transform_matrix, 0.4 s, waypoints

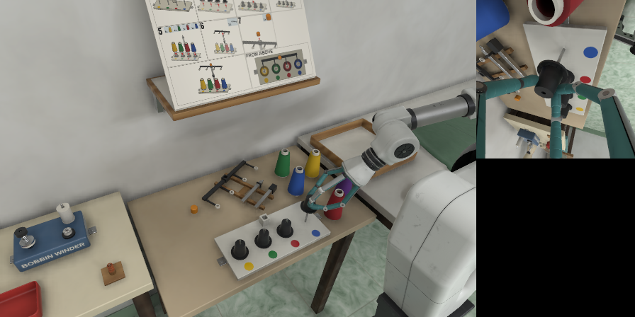R 377 -95 112, 29 52 -80, -87 49 -1, 17, tips 0 -34 199, 4 3 199, -5 3 199. Camera -61 409 787, 68 -38 -63, -48 -88 2
matrix: -0.387 -0.874 0.294 0.377 -0.704 0.486 0.518 -0.095 -0.596 -0.006 -0.803 0.112; gripper: 0.017; thumb: 0.000 -0.034 0.199; index: 0.004 0.003 0.199; middle: -0.005 0.003 0.199

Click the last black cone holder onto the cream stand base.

matrix: -0.393 -0.874 0.287 0.376 -0.701 0.486 0.522 -0.093 -0.595 0.004 -0.803 0.098; gripper: 0.018; thumb: 0.000 -0.021 0.196; index: -0.012 -0.007 0.191; middle: 0.010 -0.006 0.191
